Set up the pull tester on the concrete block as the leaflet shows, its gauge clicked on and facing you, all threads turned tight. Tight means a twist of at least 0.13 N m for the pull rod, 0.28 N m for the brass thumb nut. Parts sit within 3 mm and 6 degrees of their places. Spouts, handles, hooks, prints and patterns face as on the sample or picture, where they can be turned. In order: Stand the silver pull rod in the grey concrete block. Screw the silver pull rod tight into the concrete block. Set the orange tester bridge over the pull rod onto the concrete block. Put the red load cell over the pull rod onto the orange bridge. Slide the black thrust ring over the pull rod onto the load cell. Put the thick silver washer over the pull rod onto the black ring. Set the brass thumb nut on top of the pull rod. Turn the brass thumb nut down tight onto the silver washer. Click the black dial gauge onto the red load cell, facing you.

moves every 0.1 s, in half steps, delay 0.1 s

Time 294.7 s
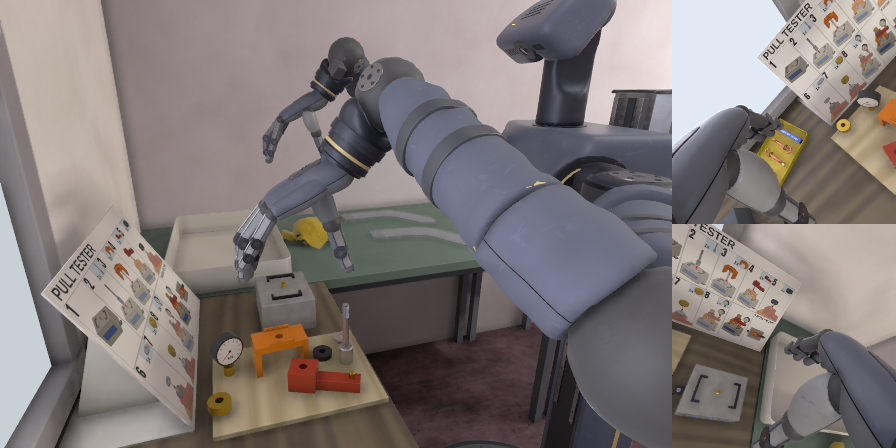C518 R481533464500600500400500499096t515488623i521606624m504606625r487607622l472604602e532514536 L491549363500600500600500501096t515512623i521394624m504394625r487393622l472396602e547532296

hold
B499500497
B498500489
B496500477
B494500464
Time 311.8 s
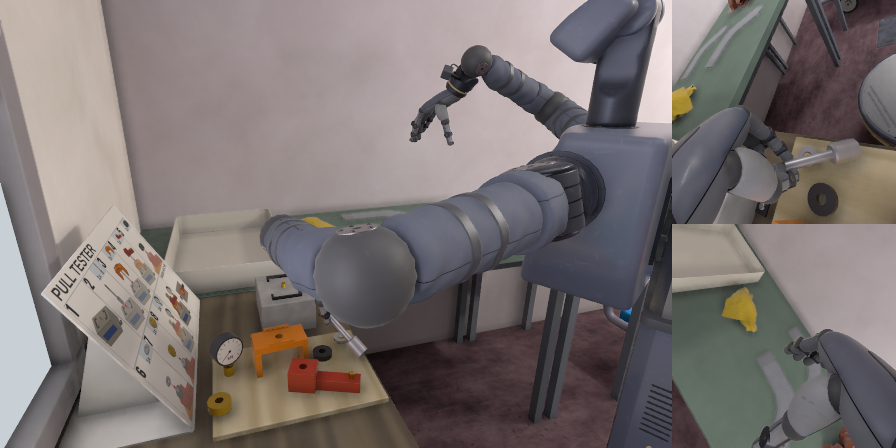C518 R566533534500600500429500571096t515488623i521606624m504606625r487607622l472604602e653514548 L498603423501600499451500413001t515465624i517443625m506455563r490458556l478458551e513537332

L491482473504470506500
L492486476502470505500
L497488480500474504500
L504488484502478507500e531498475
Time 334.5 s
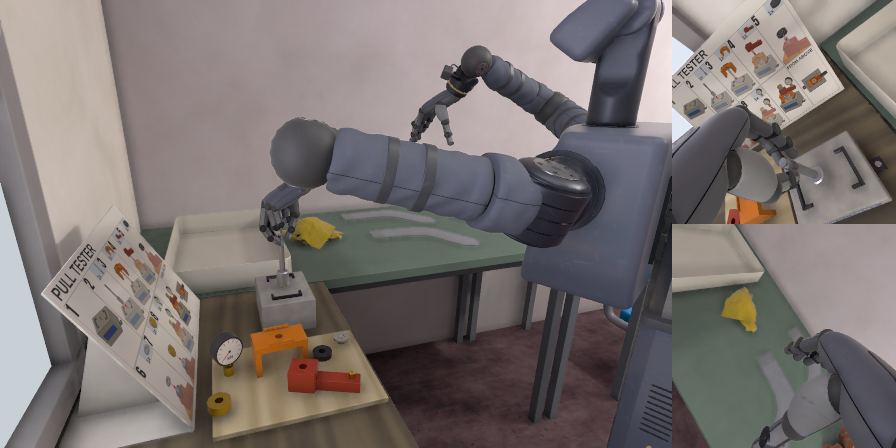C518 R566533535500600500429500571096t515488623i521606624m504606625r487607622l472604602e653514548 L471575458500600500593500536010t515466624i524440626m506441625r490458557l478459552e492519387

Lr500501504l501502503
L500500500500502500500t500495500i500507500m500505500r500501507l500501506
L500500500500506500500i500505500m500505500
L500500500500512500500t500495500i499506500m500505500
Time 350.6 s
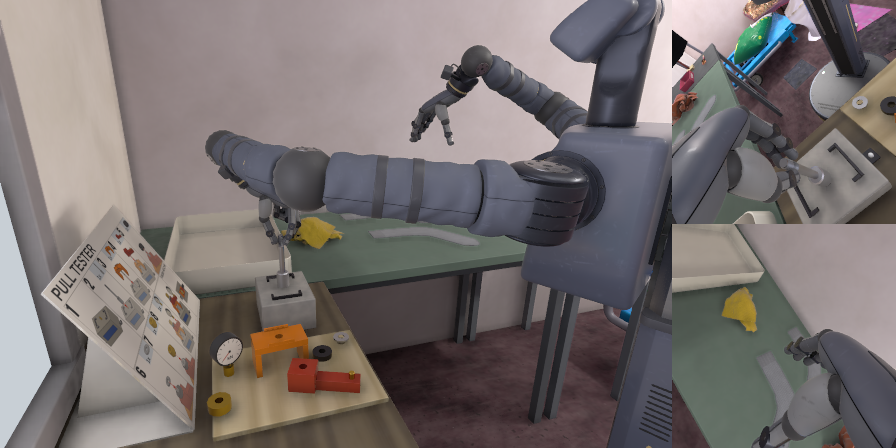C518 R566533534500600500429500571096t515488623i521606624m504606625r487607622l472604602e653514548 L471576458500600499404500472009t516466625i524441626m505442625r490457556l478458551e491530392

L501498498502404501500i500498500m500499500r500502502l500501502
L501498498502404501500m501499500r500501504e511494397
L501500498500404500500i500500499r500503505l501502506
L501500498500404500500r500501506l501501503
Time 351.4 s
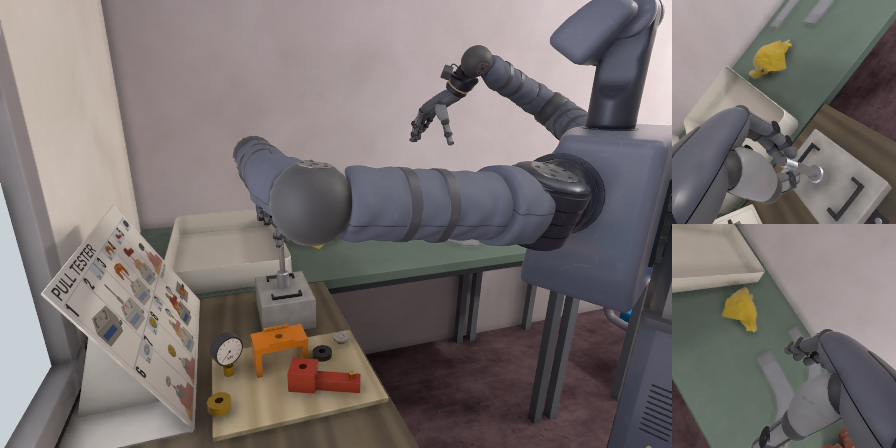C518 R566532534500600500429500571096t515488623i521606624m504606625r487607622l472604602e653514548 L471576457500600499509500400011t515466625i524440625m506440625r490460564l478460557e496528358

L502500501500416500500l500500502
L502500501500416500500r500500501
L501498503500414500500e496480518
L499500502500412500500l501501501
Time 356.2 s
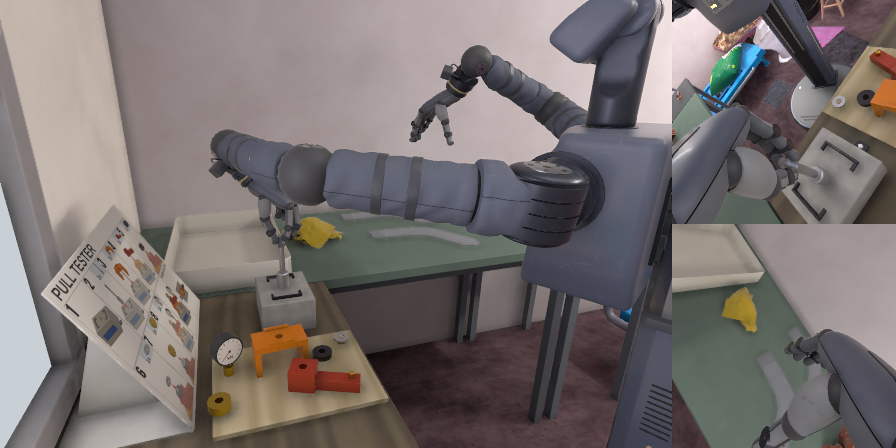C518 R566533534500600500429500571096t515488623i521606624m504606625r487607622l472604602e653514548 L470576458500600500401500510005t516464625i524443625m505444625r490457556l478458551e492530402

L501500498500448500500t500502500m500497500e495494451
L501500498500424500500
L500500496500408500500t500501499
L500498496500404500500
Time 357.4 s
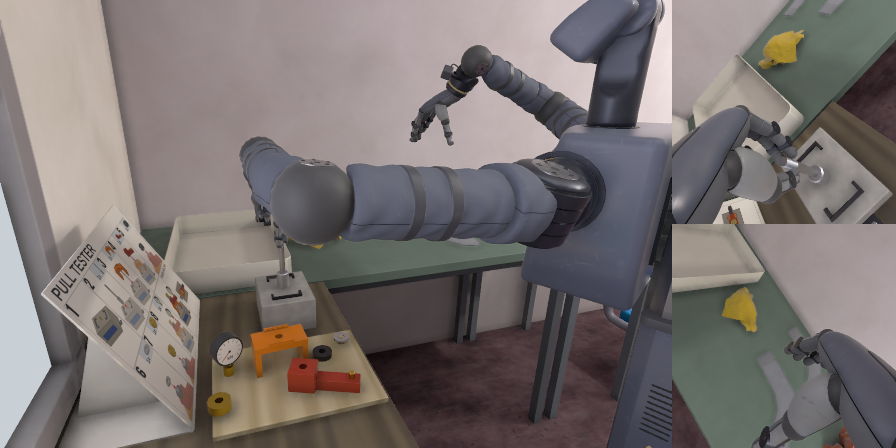C518 R566533534500600500429500571096t515488623i521606624m504606625r487607622l472604602e653514548 L471576458500600500519500402011t515466625i524440625m506440625r490460563l478460557e497528358

L500498500500416500500r500500502l500500502
L501500503500414500500r500500502
L501500503500412500500e492476533
L499500502500410500500l501501501
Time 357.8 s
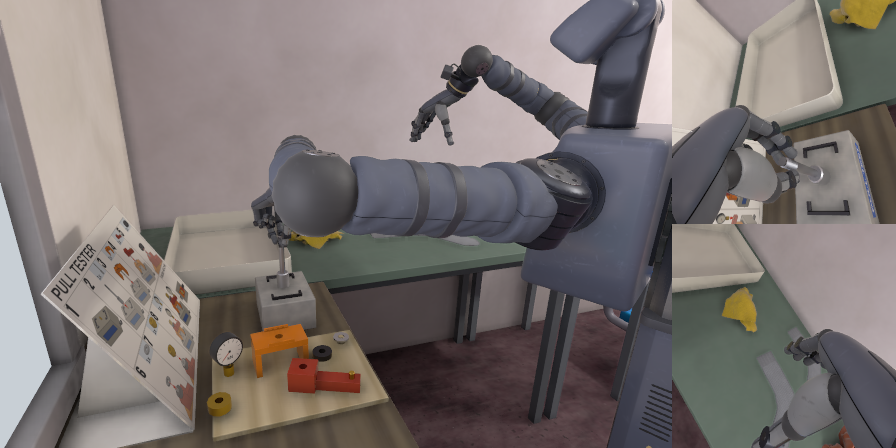C518 R566532534500600500429500571096t515488623i521606624m504606625r487607622l472604602e653514548 L472576458500600499573499431011t515466625i524440625m506440625r490460565l478460559e496524360

L499498502500406500500
L501500503500404500500e485472580
L499500502500404500500
L499500502500404500500e492474593
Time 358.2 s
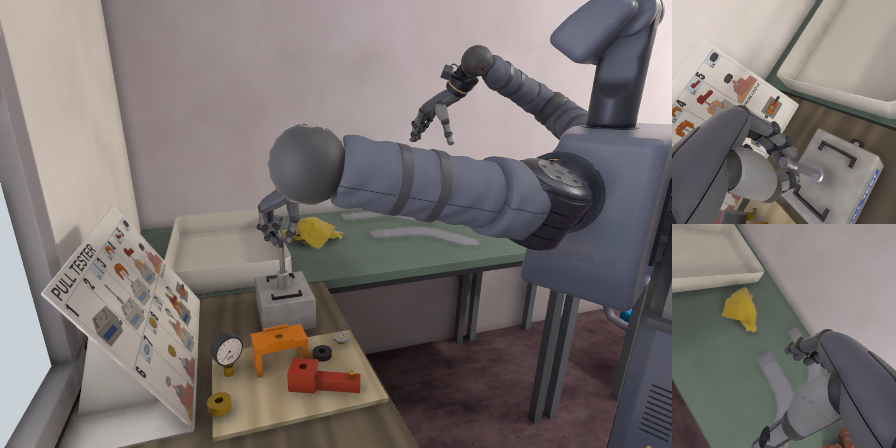C518 R566532534500600500429500571096t515488623i521606624m504606625r487607622l472604602e653514548 L471576458500600501600500493011t515466625i524440625m506440625r490460566l479461560e493518375

L502502501498410499500
L502500501498444499500
L500500500498480499500
L499500497
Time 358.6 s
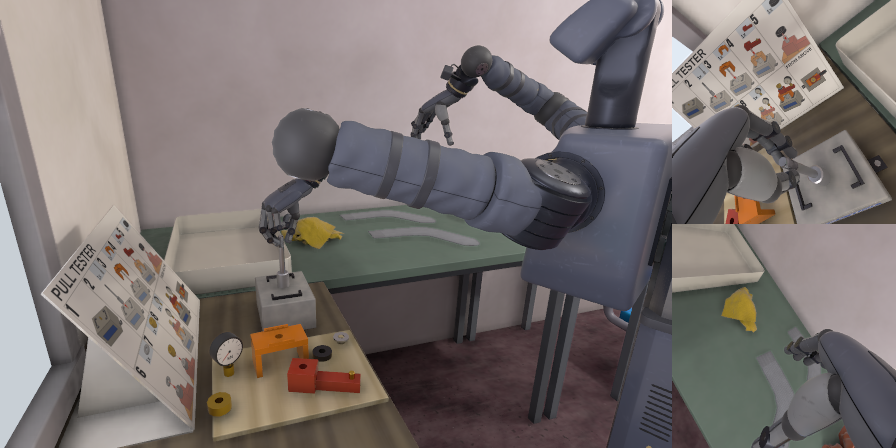C518 R566533535500600500429500571096t515488623i521606624m504606625r487607622l472604602e653514548 L471576458500600500594500535011t515466625i524440625m506440625r490460566l479461560e493516387

hold
hold
hold
L502500501500502500500t500494500i500505500m500505500
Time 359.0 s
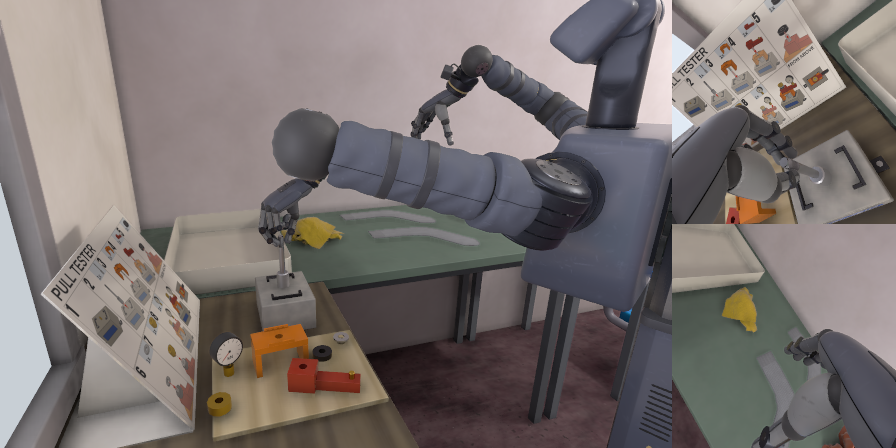C518 R566533534500600500429500571096t515488623i521606624m504606625r487607622l472604602e653514548 L471576458500600500594500535011t515466625i524440625m506440625r490460566l479461560e493516387

L500500500500508500500
L500500500500516500500t500494500i500506500m500505500
L500500500501526498500t500496498i499502499m500501499
L500500500501552498500t501489496i498504498m500503498r500500499l500500498
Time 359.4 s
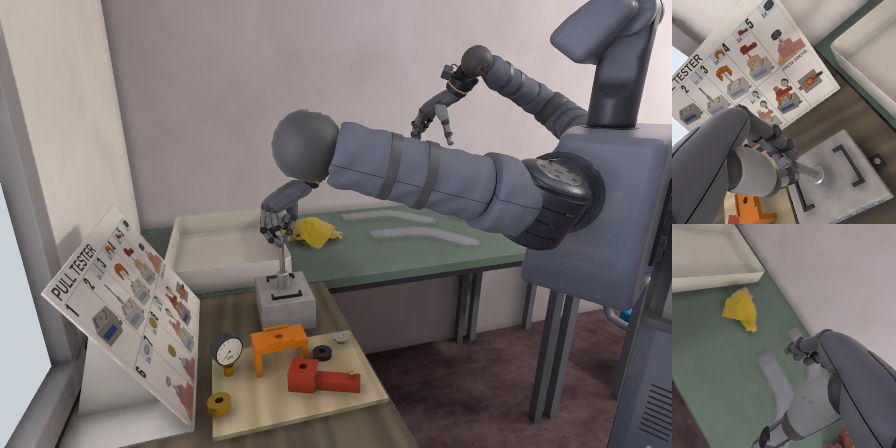C518 R566533534500600500429500571096t515488623i521606624m504606625r487607622l472604602e653514548 L471576458500600500597500524005t515463625i525444626m506443626r490460566l479461560e493517384

L501500498500580500500t502484494i498506497m499506497r500500497e506512423
L501500498502592501500t501483494i498508497m499507497l501500497
L499500497502596501500r500500497
L498500499500596500500r500500497l501499497
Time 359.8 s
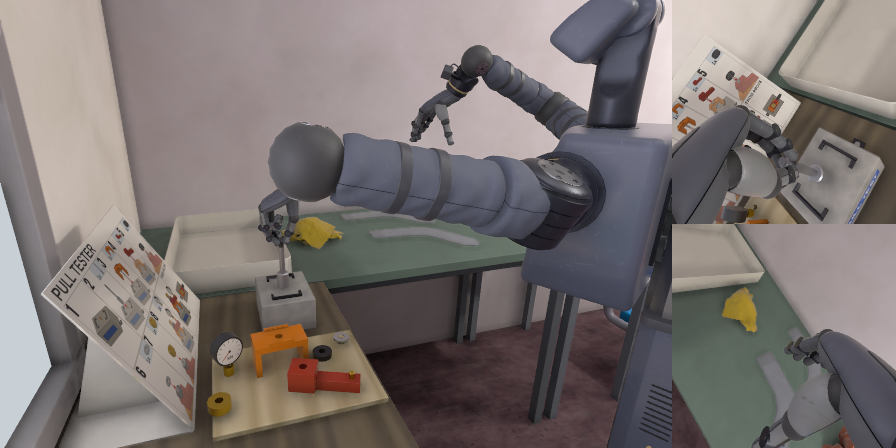C518 R566532534500600500429500571096t515488623i521606624m504606625r487607622l472604602e653514548 L472576458501600500592499462002t517461624i524443626m505445625r490460563l479461557e495521367

L498500499500596500500t498485494i498509497e516524435
L498500499503592499500r500500497l500500498
L498498499503586499500r500500497l500500498
L497500501502582501500
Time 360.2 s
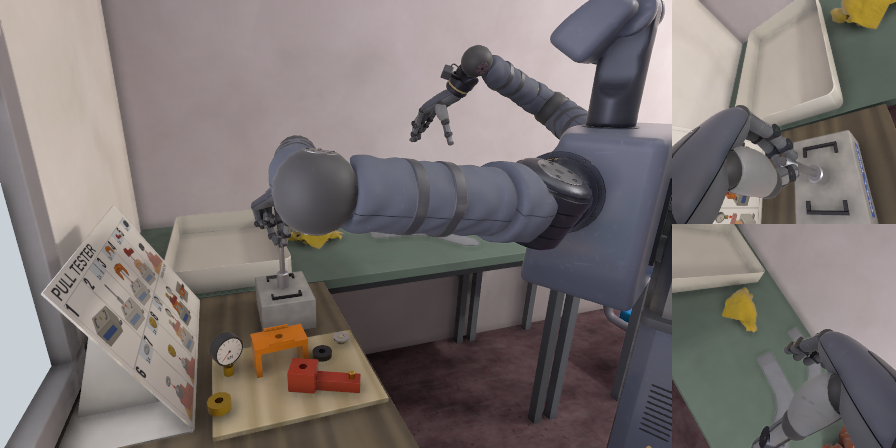C518 R566532534500600500429500571096t515488623i521606624m504606625r487607622l472604602e653514548 L471576457501600500549499413001t517461624i524443626m505445625r490460560l479460554e497526357

L499500502499582502500t497485495r500499498l500499498
L499498502499584502500
L499500502500590500500
L499500502500594500500t496485494m501504498r499499499l500499499
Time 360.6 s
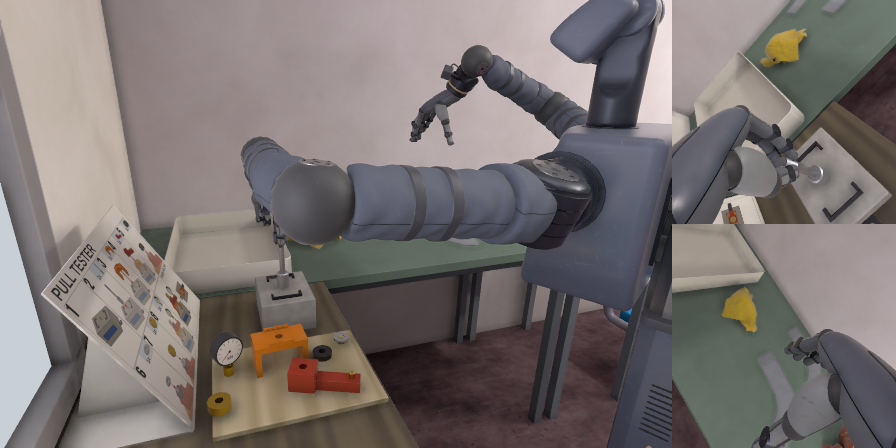C518 R566533534500600500429500571096t515488623i521606624m504606625r487607622l472604602e653514548 L471576457500600500489500401001t517461625i524444626m505445625r490459558l479460552e495529361

L499500502500598500500
L499500502500598500500
L501500503500598500500r500499499l500499499
L501500503498598499500e490498601
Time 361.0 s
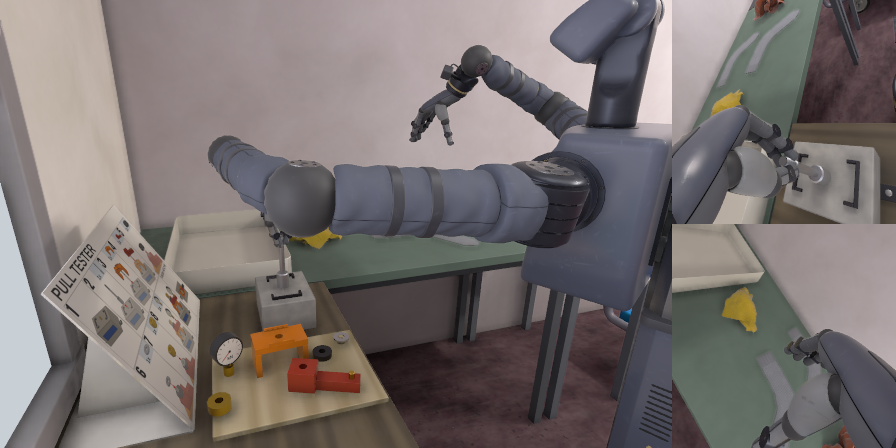C518 R566533534500600500429500571096t515488623i521606624m504606625r487607622l472604602e653514548 L470576458500600501427500431002t517461625i524443626m506445625r490459557l478458551e491531377

L503500503498598499500
L503500503497598501500t495485494r500498499e503486606
L504500501497598501500
L504498501497584501500
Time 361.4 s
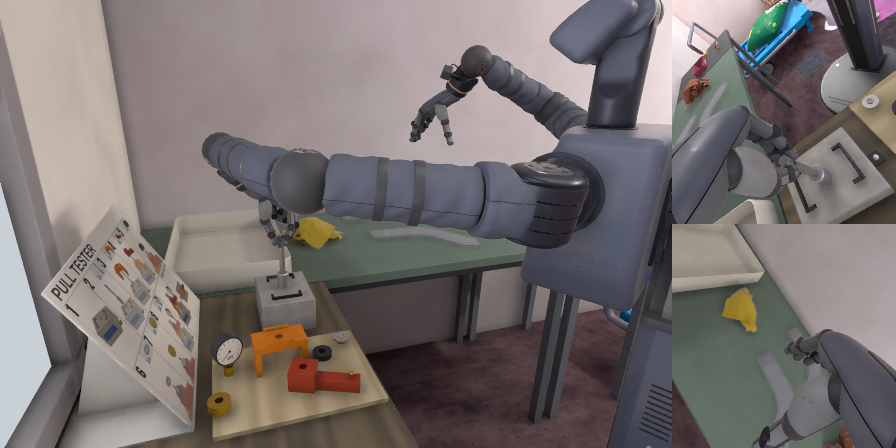C518 R566533534500600500429500571096t515488623i521606624m504606625r487607622l472604602e653514548 L470576458500600502400500495002t517461625i524444626m506445625r490457556l478458551e491529398

L502498501496548500500
hold
L503498499497504501500t494485494
hold
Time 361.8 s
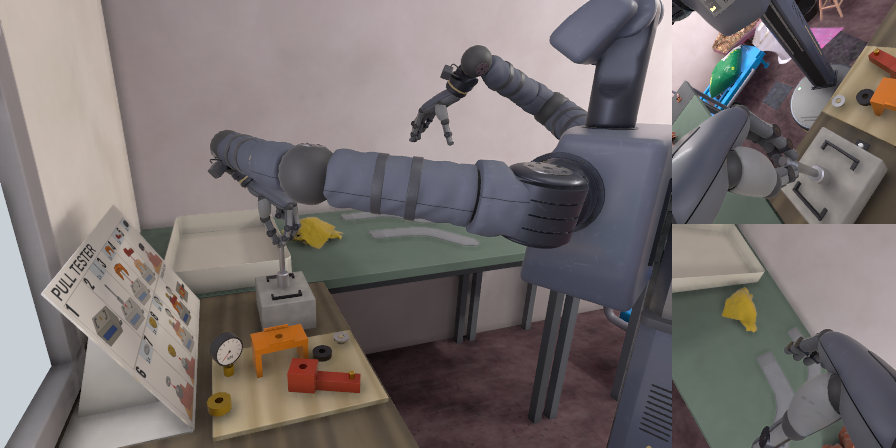C518 R566533534500600500429500571096t515488623i521606624m504606625r487607622l472604602e653514548 L470576458500600501401500516002t516461624i524444626m506444625r490457556l478458551e492529404

Lt495489496i499506498m500503499
L503500499498498499500t497494498i499504499m500501500
L503500499498494499500t500499500i500501500
L503500499500488500500t501501500i500499500m500499500
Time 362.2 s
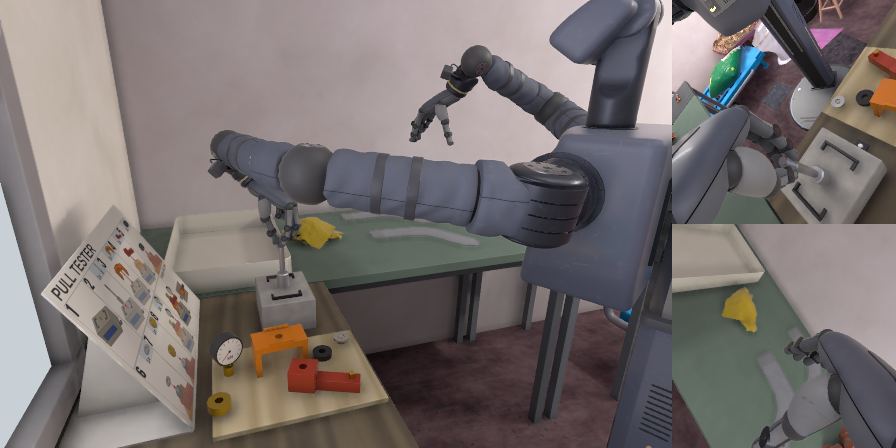C518 R566533534500600500429500571096t515488623i521606624m504606625r487607622l472604602e653514548 L470576458501600500401501514003t515462625i524444626m506444625r490457556l478458551e492529404

L503500499499476502500t501502500i500497500m500497500
L503500499499458502500t500503500i500496500m500496500
L501500498500432500500e493496433
L499500497500414500500t500501499m500499500
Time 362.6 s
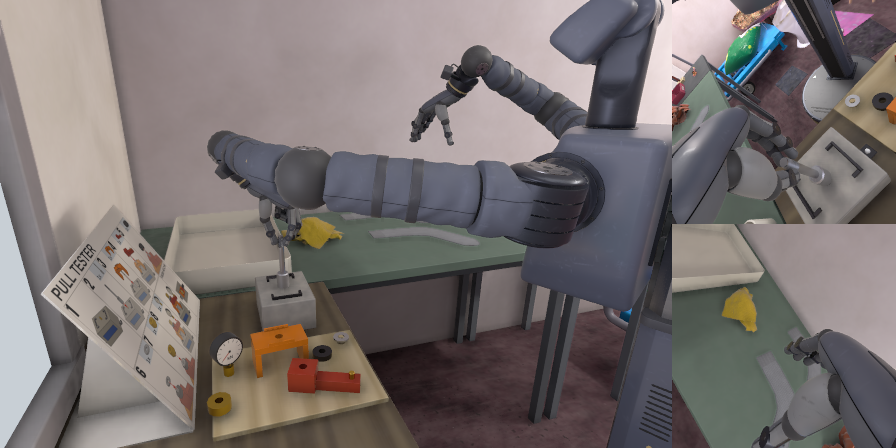C518 R566533534500600500429500571096t515488623i521606624m504606625r487607622l472604602e653514548 L471576458500600500401500483010t516466625i524440626m506441625r490457556l478458551e491529395

L500498496500406500500
L501498496502404501500r500501502l500501501
L501498498502404501500r500502506l501502505e513494398
L501498498502406501500r500502504l501503505
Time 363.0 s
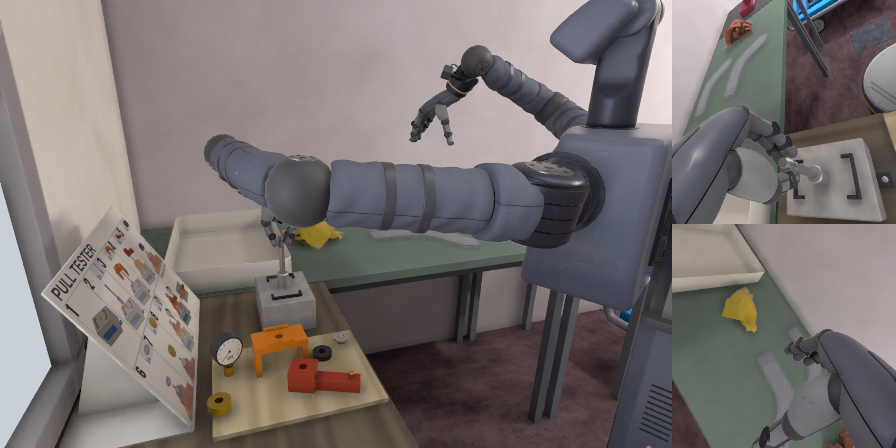C518 R566533534500600500429500571096t515488623i521606624m504606625r487607622l472604602e653514548 L471576458500600499435499424011t516466624i524439626m506441625r490458558l478459552e492529375

L503498499502406501500t499501500i499501499m500499500r500502507l501502505
L502500501502406501500l500500503
L502500501501410498500r500501505l500500503e520486448
L502498501501412498500r500500502
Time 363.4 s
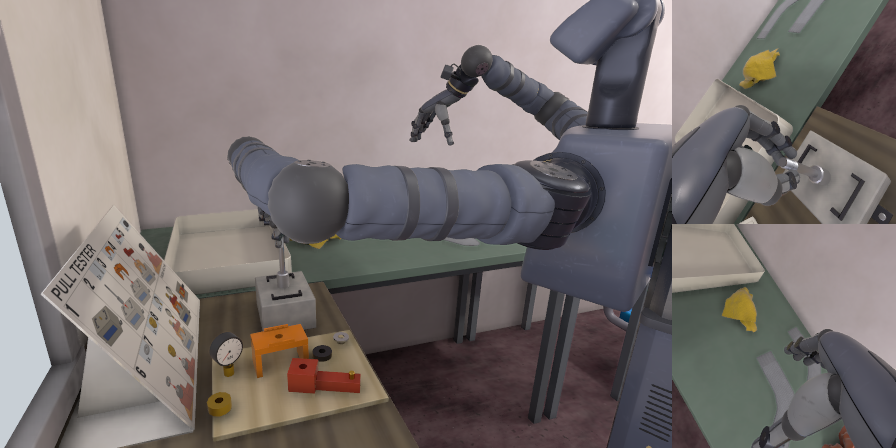C518 R566533534500600500429500571096t515488623i521606624m504606625r487607622l472604602e653515547 L471576458500600499497499400011t515467624i523441625m506440625r490460565l478460558e496528360

L502498501500414500500r500500501
L502500501500416500500r500500501l501500501
L500500500500416500500
L499498502500414500500
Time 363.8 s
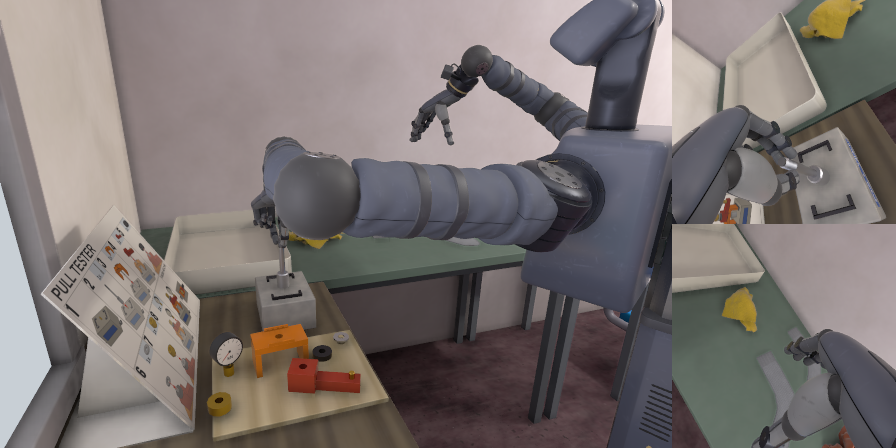C518 R566532534500600500429500571096t515488623i521606624m504606625r487607622l472604602e653515547 L471576458501600500556499417012t515467624i523441625m506440625r490460566l479461559e497525358

L501500503500410500500
L501500503499408502500e485472556
L499500502499406502500
L499500502500404500500e487468585
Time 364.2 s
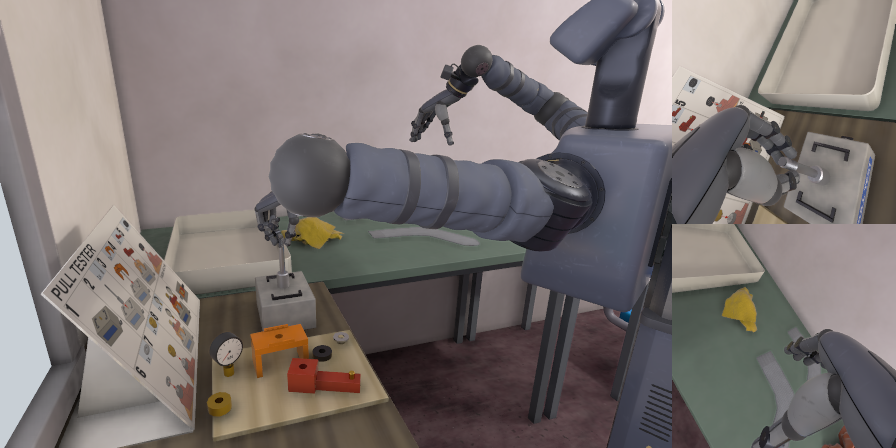C518 R566532534500600500429500571096t515488623i521606624m504606625r487607622l472604602e653514548 L471576458500600500595500469012t515467624i523440625m506440625r490460566l479461559e494520369

L499500502498404499500
L499500502498404499500
L501500503498428499500
L502500501498466499500
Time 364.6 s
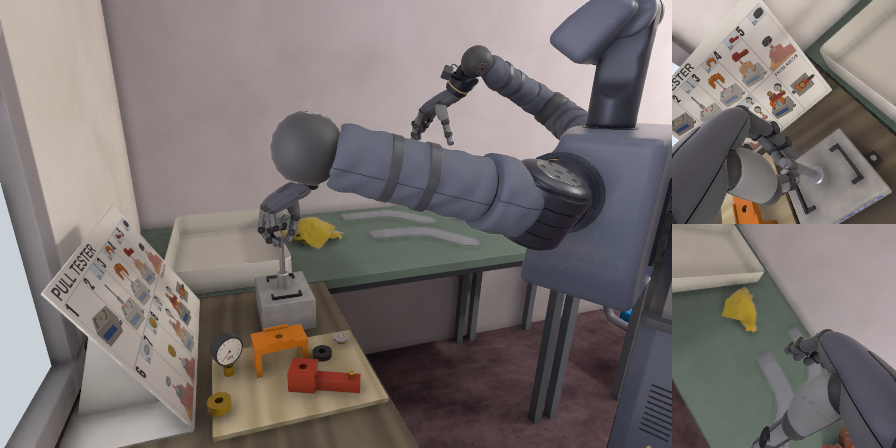C518 R566533535500600500429500571096t515488623i521606624m504606625r487607622l472604602e653514548 L471576458500600500595500532012t515467624i523440625m506440625r490460566l479461559e493517386

L501500498
hold
L500500500500500500500
L499500502500502500500t500496500i500504500m500505500
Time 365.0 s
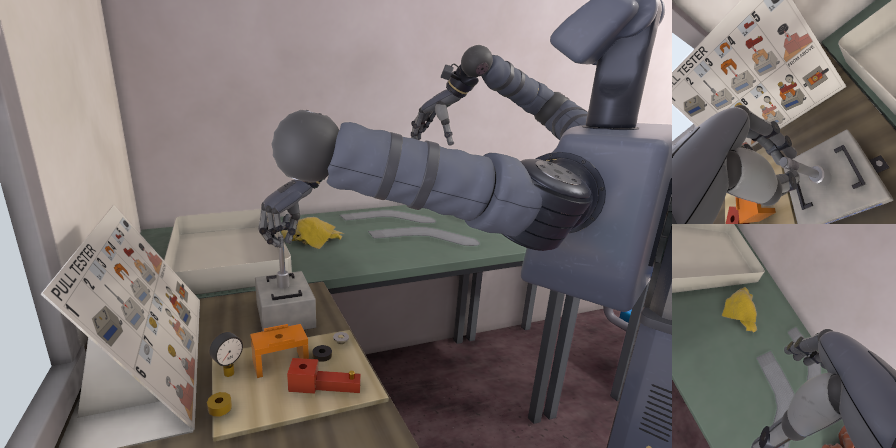C518 R566532534500600500429500571096t515488623i521606624m504606625r487607622l472604602e653514548 L471576458500600500594500535012t515467624i523440625m506440625r490460566l479461559e493517387

L500500500500506500500
L501500498500512500500t500496500i500504500m500505500e502494490
L501500498500520500500i500499500m500499500
L501500498500542500500t501495498i500502499m500503498r500500499
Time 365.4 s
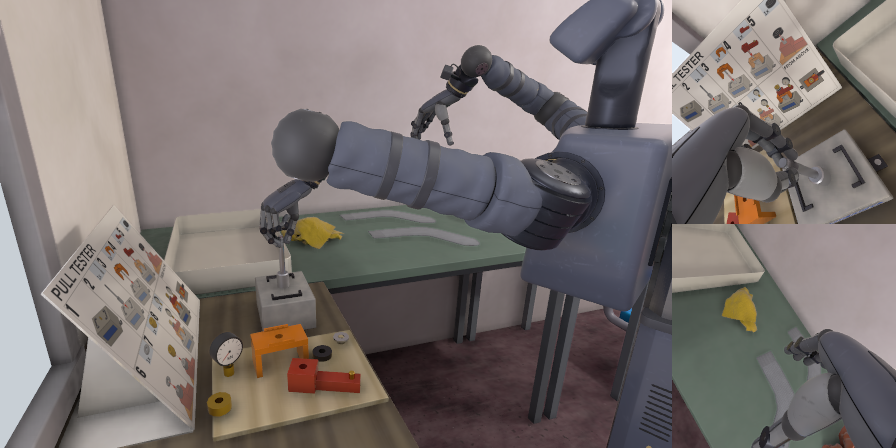C518 R566532534500600500429500571096t515488623i521606624m504606625r487607622l472604602e653514548 L471576458500600500596500527006t515464625i524443625m506443626r490460566l479461559e493516385

L501500498501570498500t501489496i499505498m500505497r500500497l500500498
L501500498501590498500t501485494i498508497m500508496e507520413
L499500497502596501500t500487495r500500497l501500497
L501498498502596501500r500500497
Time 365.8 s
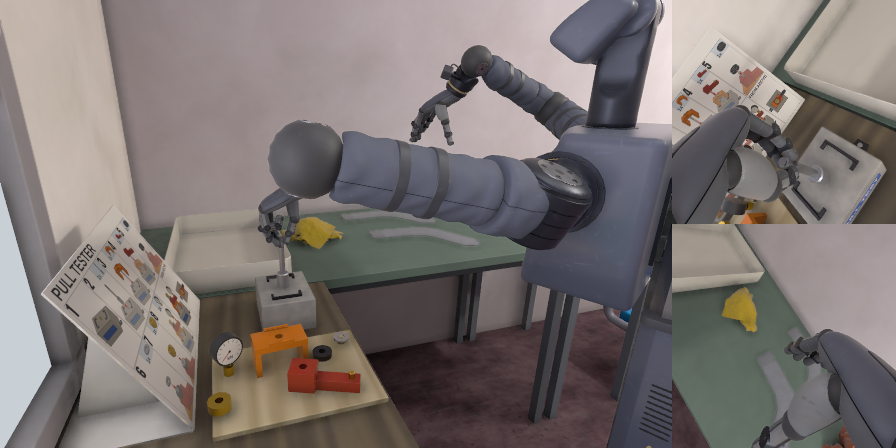C518 R566532534500600500429500571096t515488623i521606624m504606625r487607622l472604602e653514548 L471576458501600500595499468003t517462624i523443625m506445624r490460563l479461557e494520369

L500498500500596500500m500506498r500500497l501500498
L500498500500592500500t498488496i499508497r500500497l500500498e515516450
L500498500502588501500t497488496m500505498r500500497l500500498
L500498500502586501500
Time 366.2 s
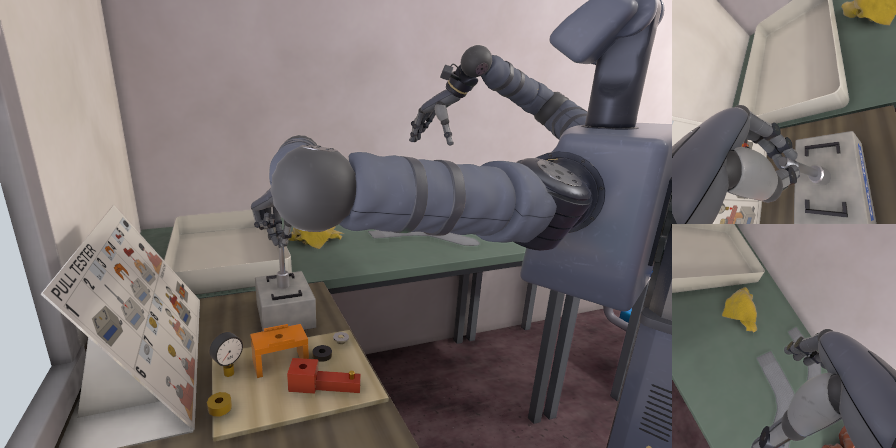C518 R566533534500600500429500571096t515488623i521606624m504606625r487607622l472604602e653514548 L471576458500600499554499416003t518462624i524443625m506445625r490460560l479461554e497525358

L500500500502582501500r500499497l500499498
L500500500500582500500
L500500500500588500500
L500500500500594500500t496488495r499499499l500499498
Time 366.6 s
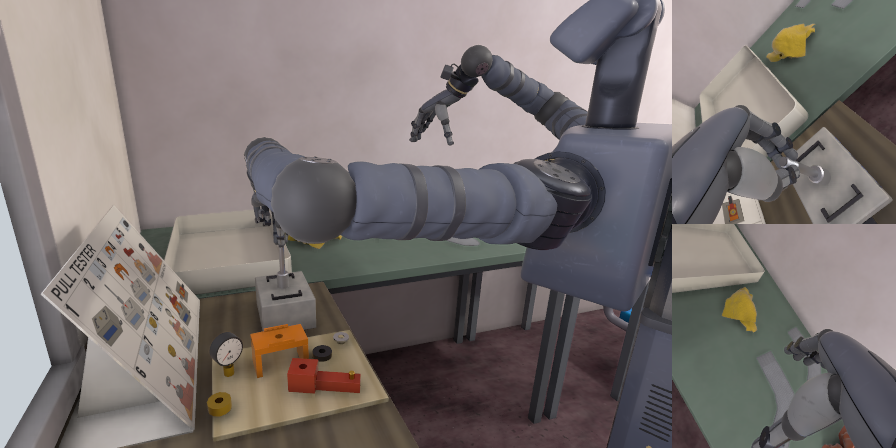C518 R566533534500600500429500571096t515488623i521606624m504606625r487607622l472604602e653514548 L471576458500600500496500400003t518462624i524443625m506445625r491459558l479460553e496528360

L500500500500596500500
L500500500500596500500
L502500501500598500500t496488495r500499499l500499499
L502500501500598500500
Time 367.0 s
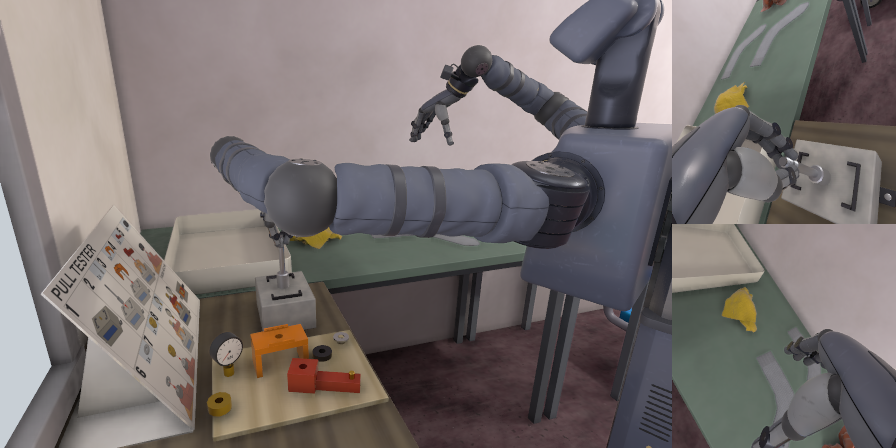C518 R566533534500600500429500571096t515488623i521606624m504606625r487607622l472604602e653514548 L470576458500600500432500427003t517462624i524443625m506445625r490459557l478459551e491530376

L502500501500598500500e491500603
L500498500500596500500e499488604
L500498500499596502500
L502498501499592502500
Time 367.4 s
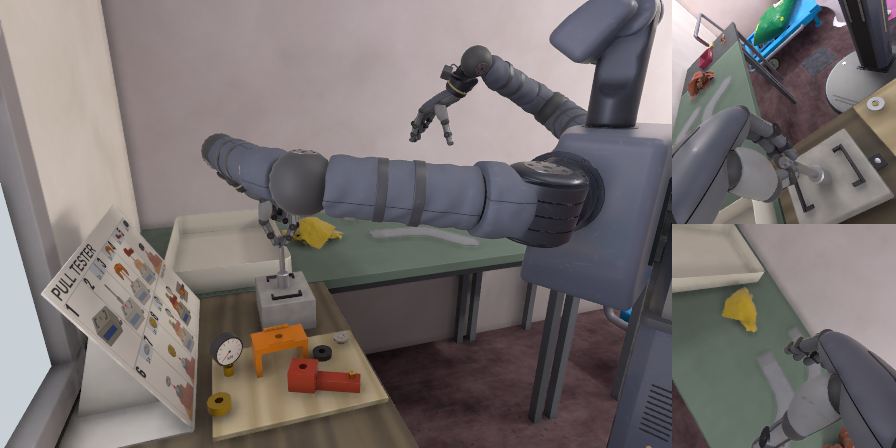C518 R566533534500600500429500571096t515488623i521606624m504606625r487607622l472604602e653515548 L470576458500600501401500489003t517462623i524444625m506445625r490458556l478458550e491530397

L502498501498562499500t495488496r500499500
hold
L501498498499504502500
hold
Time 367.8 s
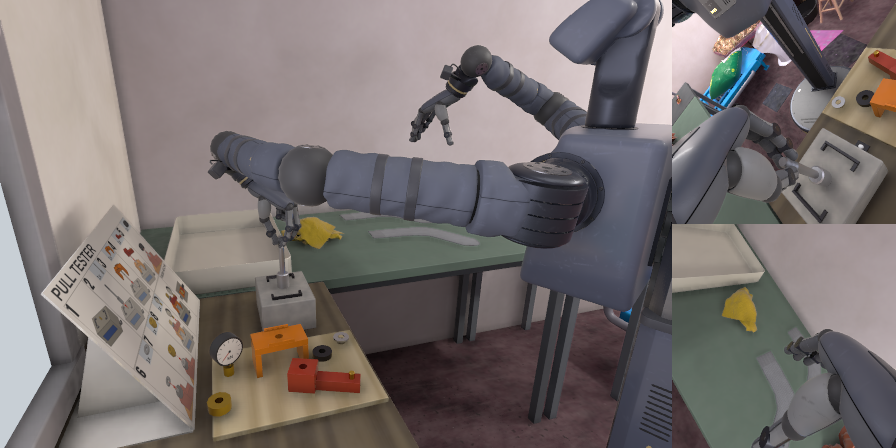C518 R566533534500600500429500571096t515488623i521606624m504606625r487607622l472604602e653514548 L471576458501600500401501516003t515462624i524444625m506445625r490457556l478458550e492530404

Lt498490496i499505498m500504498
L500498500499496502500t500496498i500502499m500502499
L501498498499492502500t501501500i500499500m500499500
L501498498500480500500t501502500i500498500m500498500e498492482
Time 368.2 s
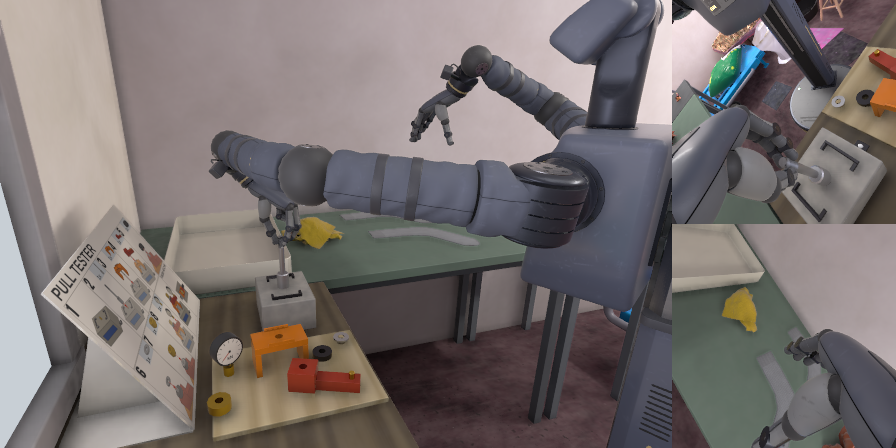C518 R566533534500600500429500571096t515488623i521606624m504606625r487607622l472604602e653514547 L471576458500600500401500514005t514463624i524443625m507444625r490457556l478458550e492530403

L501498498500466500500
L501500498500440500500
L501500498500414500500i500499500
L500500496500402500500e496502398
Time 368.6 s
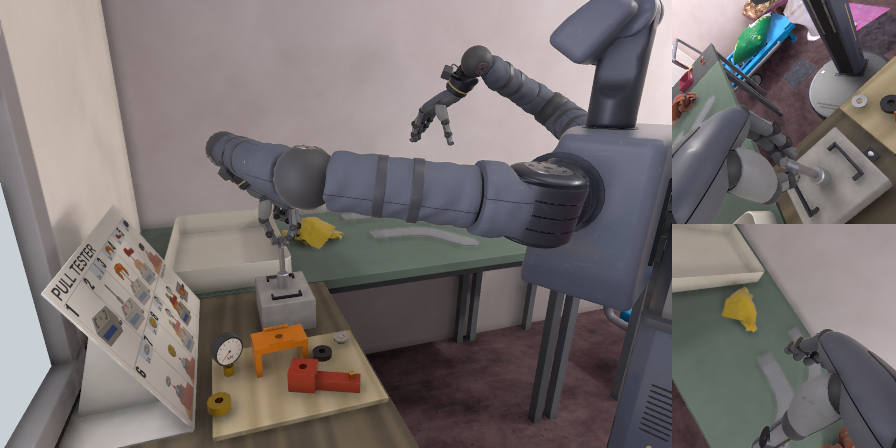C518 R566533534500600500429500571096t515488623i521606624m504606625r487607622l472604602e653514548 L471576458500600499404500472008t515465624i524442625m507442625r490457556l478458550e491530392

L501498496502398501500
L501498498502398501500i500501500e514492390
L501500498502398501500
L501500498500400500500
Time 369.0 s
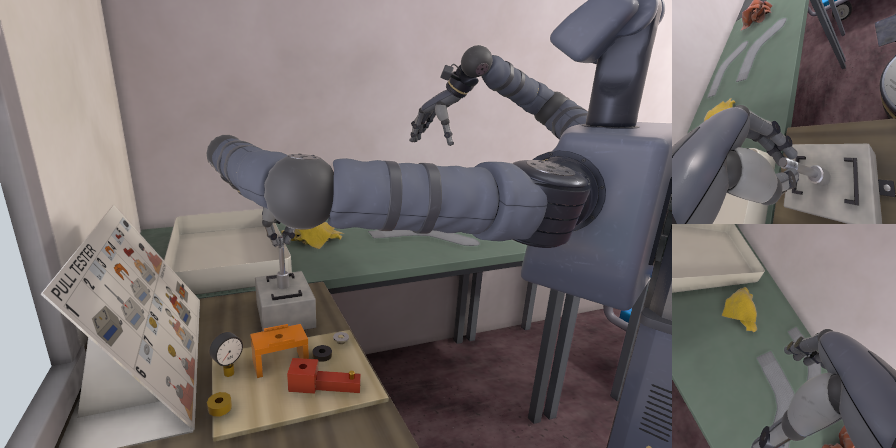C518 R567533534500600500429500571096t515488623i521606624m504606625r487607622l472604602e653514548 L471576458500600499448499414008t515465624i524442625m507441625r490457556l478458550e493529370

L503500499502402501500
L502500501502408501500
L502498501503414499500m500502499e516484463
L502500501501416498500
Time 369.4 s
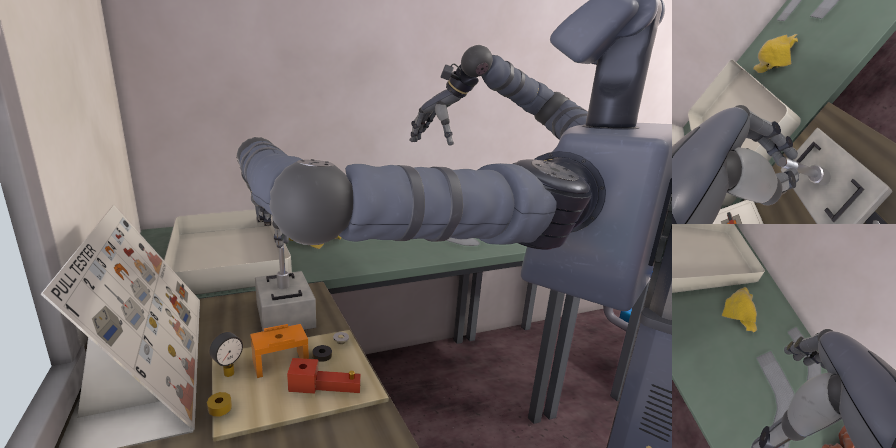C518 R566533534500600500429500571096t515488623i521606624m504606625r487607622l472604602e653514548 L471576458500600500514500401008t515465624i524442625m507442625r490457556l478458550e497527358

L502500501500418500500
L502500501500418500500
L502498501500412500500e491496524
L502500501500402500500
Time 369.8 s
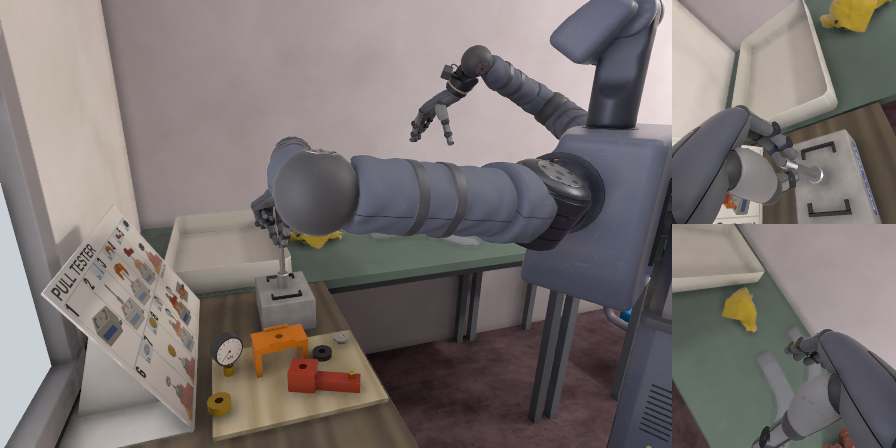C518 R566532534500600500429500571096t515488623i521606624m504606625r487607622l472604602e653514548 L471576458501600500568499427008t515465624i524442625m507442625r490457556l478458550e497525359

L501500503500398500500m499502499
L499500502499398502500
L499500502498398499500e485472595
L501500503498400499500e492464600
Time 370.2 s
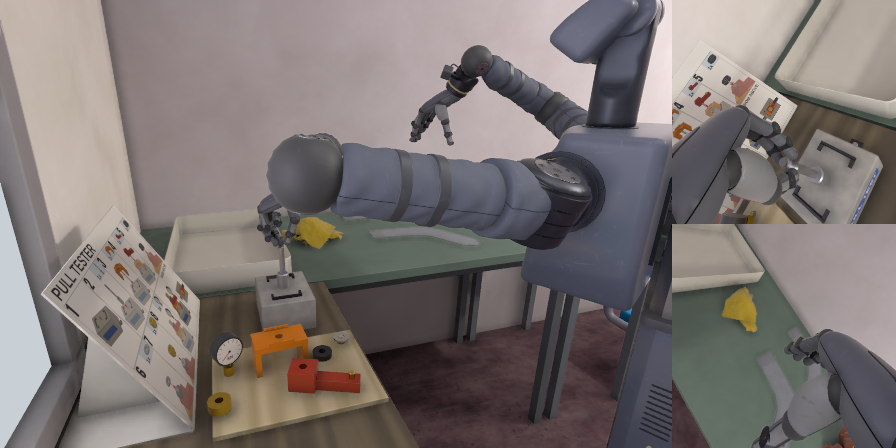C518 R566533534500600500429500571096t515488623i521606624m504606625r487607622l472604602e653514548 L471576458500600501600500492007t515465624i524442625m506443624r490457556l478458550e493521374

L502498501498430499500
L502500501498470499500m501500500
hold
L501500498
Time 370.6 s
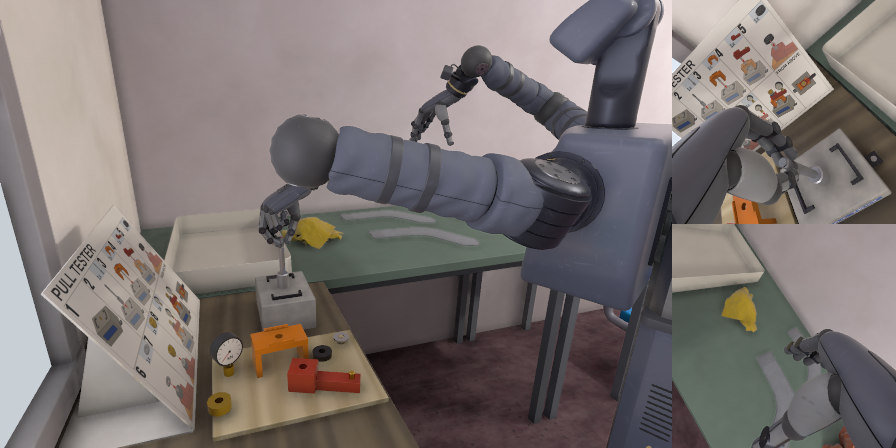C518 R566533534500600500429500571096t515488623i521606624m504606625r487607622l472604602e653514548 L471576458500600501597500523008t515465624i524442625m507442625r490457556l478458550e493518383

Lt500500501i500501501m500499501r500502507l501502506
L500500500498502499500t500497501i500499501r500503510l501503509
L500500500500506500500
L500500500500514500500t500495500
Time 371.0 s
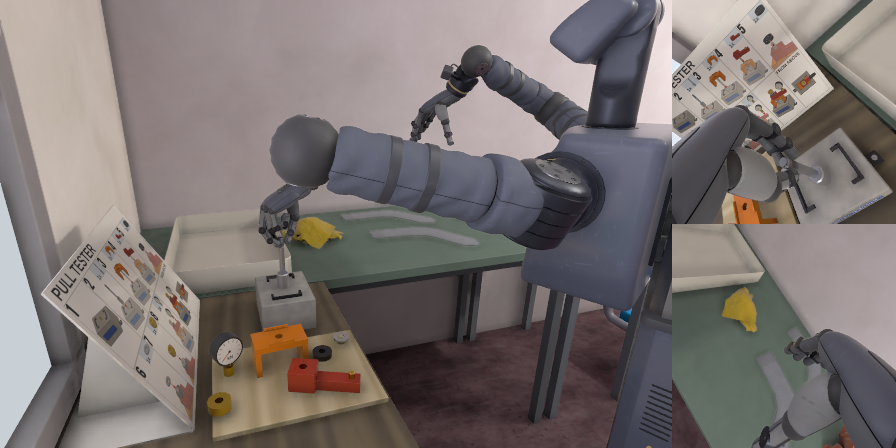C518 R566533534500600500429500571096t515488623i521606624m504606625r487607622l472604602e653514548 L471576458500600500598500521007t515464625i524441626m507441626r490460565l479461558e493518383

L501500498500522500500t500497499i499503499m500502499
L501500498500546500500t501492497i499506498m500505498r500499498l500500499
L499500497500572500500t501489496i499507498m499506498r500500497l500500497e507512430
L499500497500588500500t501488496m499506498l501500497
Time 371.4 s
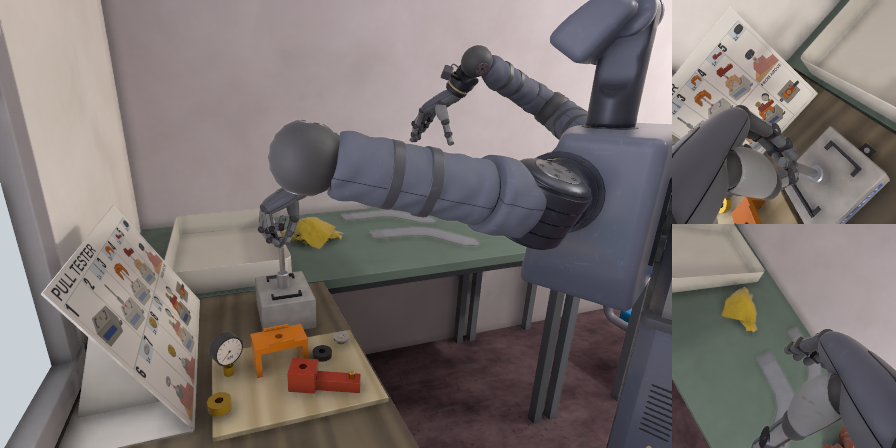C518 R566533535500600500429500571096t515488623i521606624m504606625r487607622l472604602e653514548 L471576458501600500599499488004t516462624i524443625m506443625r490460564l479461558e493520374

L499500497502592501500t500488495i499506498r500500497
L499500497502594501500t499486495i498506498m500504498r500500497l501499498
L498500499500594500500t498486495i498507498m500504498l500500498e516520442
L498498499500588500500t497487495i498508497r500500497l500500498
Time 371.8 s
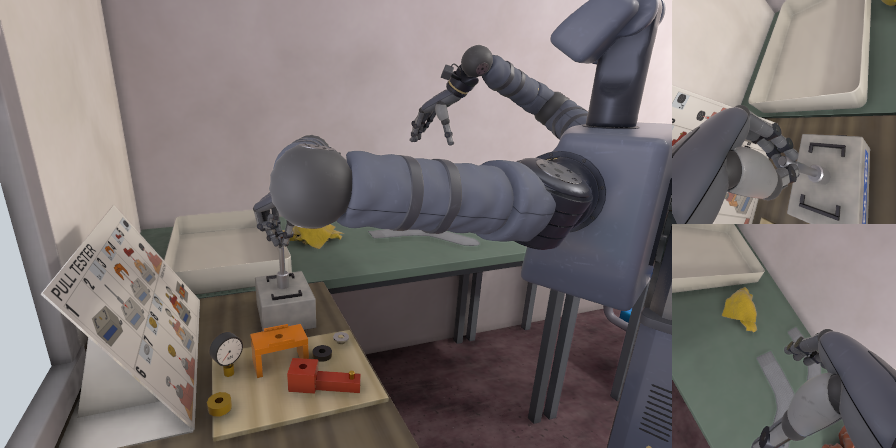C518 R566532534500600500429500571096t515488623i521606624m504606625r487607622l472604602e653514548 L471577458500600499569499428002t518460624i524443625m506444625r490460561l479460555e496525360

L497498501503584499500l500500498
L497500501503582499500r500499497l500499498
L497498501502580501500
L497498501500582500500
